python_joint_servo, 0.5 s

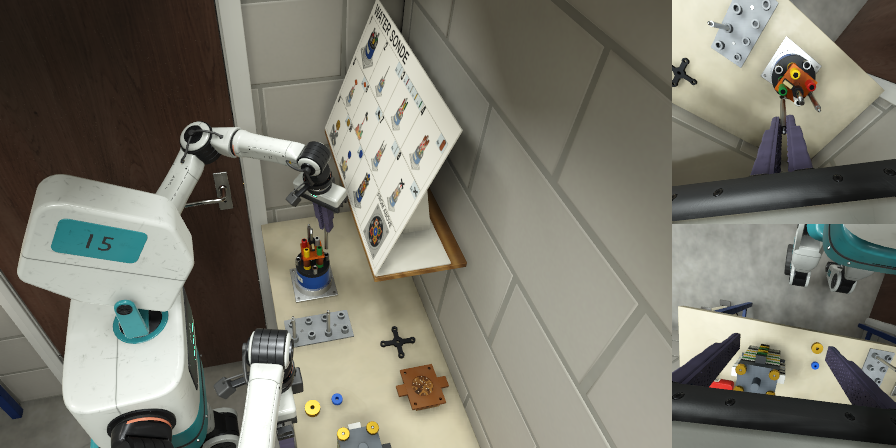R joints 139 52 -100 124 -49 97 -108, 295 -194 262, 0 0 -100, 0 100 0, 128. L joints 130 46 -115 90 -73 94 -100, 506 308 240, 13 11 -98, -67 74 0, 9. Torso joints 341. Base. Camera 280 -642 1254, 18 67 -72, 97 -25 1
right.servo_j([2.427, 0.901, -1.751, 2.160, -0.858, 1.695, -1.886])
right.gripper.move(0.128)
left.servo_j([2.271, 0.802, -2.008, 1.564, -1.276, 1.641, -1.740])
left.gripper.move(0.009)
torso.move(0.341)
base.move(0.000, 0.000, 0.000)

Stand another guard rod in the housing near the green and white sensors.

right.servo_j([2.426, 0.901, -1.752, 2.161, -0.859, 1.694, -1.885])
left.servo_j([2.265, 0.806, -2.020, 1.578, -1.284, 1.625, -1.732])
left.gripper.move(0.000)
